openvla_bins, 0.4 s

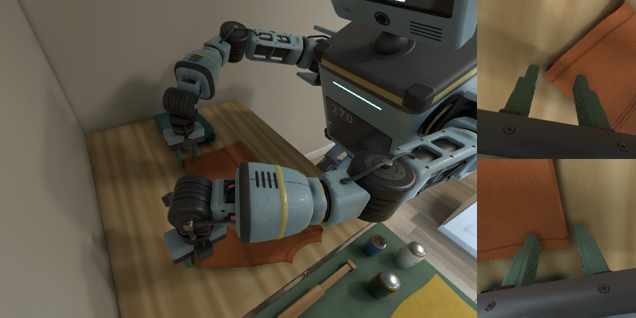R -170 0 728, -7 73 68, -85 31 -42, 40. L -91 221 501, -8 72 69, 85 -32 43, 40. Base. Camera 536, 8 -73 -68

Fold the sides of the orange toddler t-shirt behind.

128 131 131 128 128 128 92 128 132 131 128 128 128 93 128 128 128
